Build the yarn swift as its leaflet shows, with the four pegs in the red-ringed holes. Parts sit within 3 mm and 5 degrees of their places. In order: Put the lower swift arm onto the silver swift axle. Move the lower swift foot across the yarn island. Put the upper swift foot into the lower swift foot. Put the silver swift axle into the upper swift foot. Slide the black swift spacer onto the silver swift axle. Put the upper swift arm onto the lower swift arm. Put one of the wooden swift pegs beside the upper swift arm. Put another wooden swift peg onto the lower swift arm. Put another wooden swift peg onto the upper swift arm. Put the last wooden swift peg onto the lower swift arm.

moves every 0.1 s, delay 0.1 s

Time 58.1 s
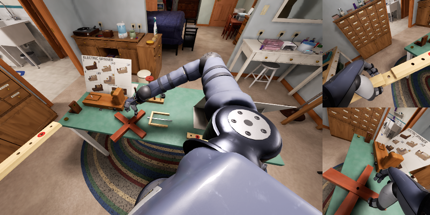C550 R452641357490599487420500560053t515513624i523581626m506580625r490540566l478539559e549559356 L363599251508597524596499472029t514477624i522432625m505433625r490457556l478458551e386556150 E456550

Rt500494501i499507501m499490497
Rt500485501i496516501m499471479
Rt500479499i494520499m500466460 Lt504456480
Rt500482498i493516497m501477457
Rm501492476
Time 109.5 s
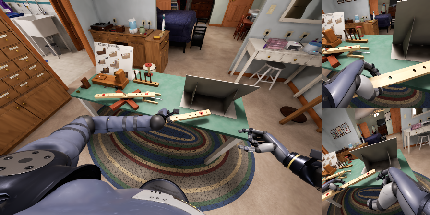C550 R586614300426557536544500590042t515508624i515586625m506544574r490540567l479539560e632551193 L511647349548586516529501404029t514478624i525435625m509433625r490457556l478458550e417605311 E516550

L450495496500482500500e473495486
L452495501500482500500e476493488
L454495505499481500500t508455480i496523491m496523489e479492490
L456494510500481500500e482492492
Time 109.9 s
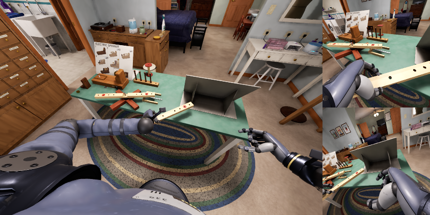C550 R587614300426557536544500590042t515508624i515586625m506544574r490540567l479539560e632551193 L490645349542586528554501416029t514478624i525435625m509433625r490457556l478458550e404602305 E516550

L457494513500482501500e484491493
L459494517500482501500e486491496
L461494522500482500500e489491498
L462494527500482500500e493492500
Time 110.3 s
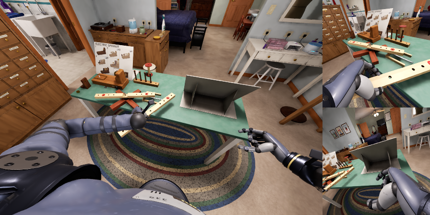C550 R587614300426557536544500590042t515508624i515586625m506544574r490540567l479539560e632551193 L471642356533587538575501434029t515478624i525434625m507434625r490457556l478458550e397599302 E516550

L463493530500482500500e496492502
L465493532500482500500e499494504
L466493533501482500500e502496505
L466494534501481500500t508455480m498522490e505497507
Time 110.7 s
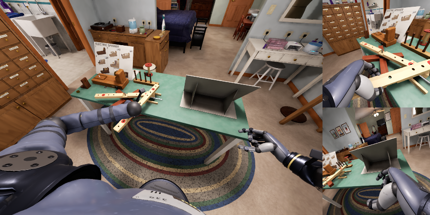C550 R587614300426557536544500590042t515508624i515586625m506544574r490540567l479539560e632551193 L455640369522587545590501456029t515478624i525434625m507434625r490457556l478458550e395595303 E516550

L467493535500482500500e507497509
L467493535500482500500e509497511
L466493535501482500500e511497512
L467494534501482500500e513497513
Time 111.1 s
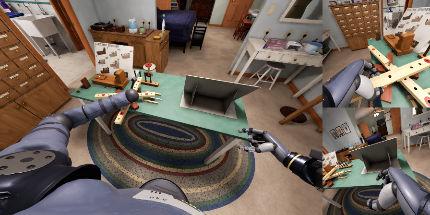C550 R587614300426557536544500590042t515508624i515586625m506544574r490540567l479539560e632551193 L440638385509587549598501482029t518479625i525434626m505435625r490457556l478458550e398594306 E516550

L470496531501483500500
L479505521500488501500
L489513511500494501500
L496511504t503454479m500519491
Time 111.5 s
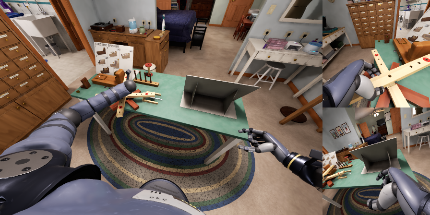C550 R587614300426557536544500590042t515508624i515586625m506544574r490540567l479539560e632551193 L429638396498587550600501503029t518479625i525434626m505435625r490457556l478458550e404594311 E516550

L498505501
L499501500501500500500
hold
hold
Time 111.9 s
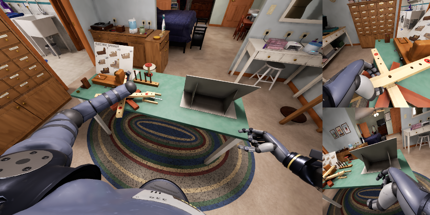C550 R587614300426557536544500590042t515508624i515586625m506544574r490540567l479539560e632551193 L428641397497586550600501504029t517479625i525434626m506435625r490457556l478458550e405595312 E516550

L500501500501501500500
L500503499501503500500
L499503499501504500500
L499503500501504499500
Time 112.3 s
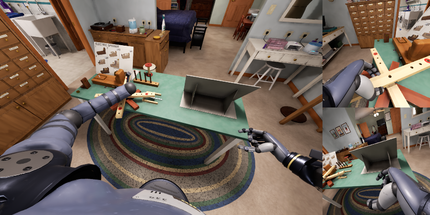C550 R587614300426557536544500590042t515508624i515586625m506544574r490540567l479539560e632551193 L428642397499586551600501501029t517479625i525434626m506435625r490457556l478458550e404595311 E516550

L499505500
L500506499t503454479
L501507499
L500507500
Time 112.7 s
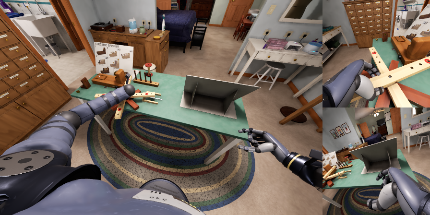C550 R587614300426557536544500590042t515508624i515586625m506544574r490540567l479539560e632551193 L427644397501586551600500498029t517479624i525434626m506435625r490457556l478458550e403595310 E516550

L499508500
L499509500
L499509500500501500500
L499509499
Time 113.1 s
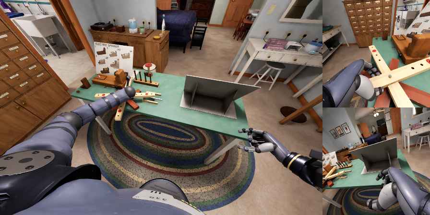C550 R587614300426557536544500590042t515508624i515586625m506544574r490540567l479539560e632551193 L427648398501586552600500498029t516479624i525434625m506434625r490457556l478458550e404597309 E516550

L498508500500501500500
hold
hold
hold
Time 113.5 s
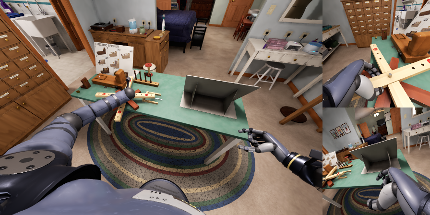C550 R587614300426557536544500590042t515508624i515586625m506544574r490540567l479539560e632551193 L427650398501586552600500497029t516479624i525434626m506434625r490457556l478458550e404598309 E516550

hold
L500501500500499500500
L500501499500498500500
L500501500500497500500
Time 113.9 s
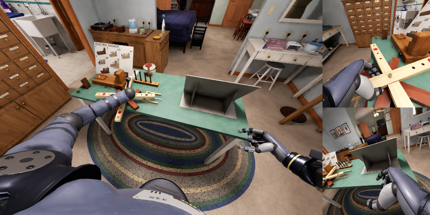C550 R587614300426557536544500590042t515508624i515586625m506544574r490540567l479539560e632551193 L427650398501586552600500498029t516479624i525434625m506434625r490457556l478458550e404598309 E516550

L501501500500497500500
hold
L500501500
Li495524490m499521490
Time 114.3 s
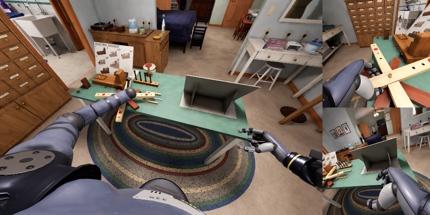C550 R586614300426557536544500590042t515508624i515586625m506544574r490540567l479539560e632551193 L427650397499586552600500501029t515478624i525434625m506434625r490457556l478458550e405598310 E516550

hold
hold
hold
hold
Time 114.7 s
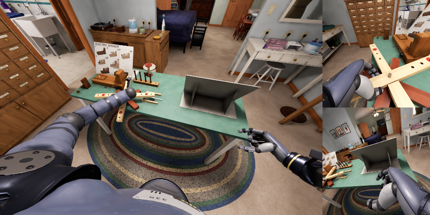C550 R586614300426557536544500590042t515508624i515586625m506544574r490540567l479539560e632551193 L427650397499585552600500501029t515478624i522434625m506434625r490457556l478458550e405598310 E516550

L499501501500499500500
hold
L498501501
hold
hold
